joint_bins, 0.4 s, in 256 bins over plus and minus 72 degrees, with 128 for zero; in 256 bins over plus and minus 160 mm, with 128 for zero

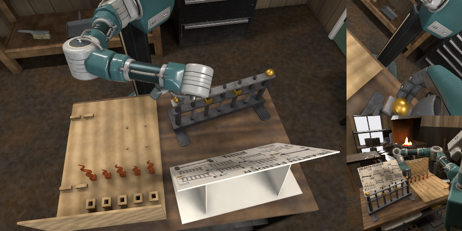R joints 114 49 -109 79 137 -113 -119, 474 -248 198, 0 0 -100, -90 44 0, 23, tips 15 27 124, 24 64 126, 6 65 125, -10 40 64, -21 39 58. Torso joints 563. Base. Camera 799 -569 823, -39 36 -85, 72 70 -4

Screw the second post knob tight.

134 148 125 142 133 165 189 18 129 130 128 128 127 128 128 127 128 128 128 126 129 128 127 129 128 128 128
